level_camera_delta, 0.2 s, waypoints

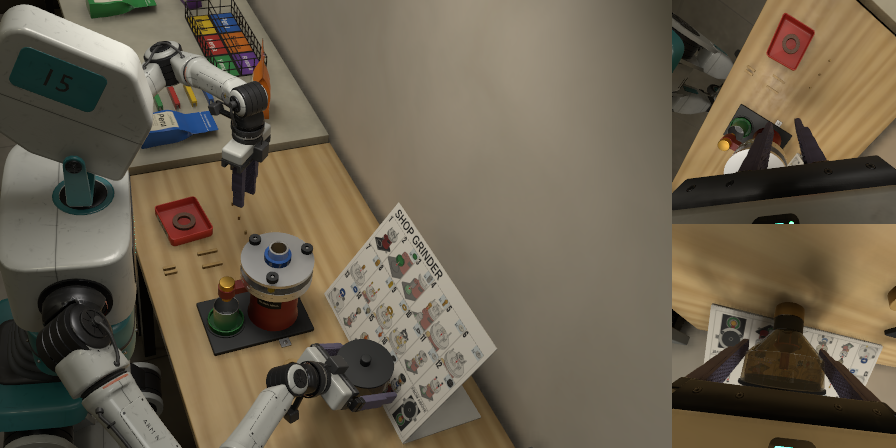R 232 1362 958, 69 53 49, -58 0 81, 128. L -63 1196 1294, 0 100 0, 43 0 90, 40. Base. Camera 1434, 8 70 71, 99 -12 0

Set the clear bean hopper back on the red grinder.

R499499499500500501476 L490510550501498500500 B500500500
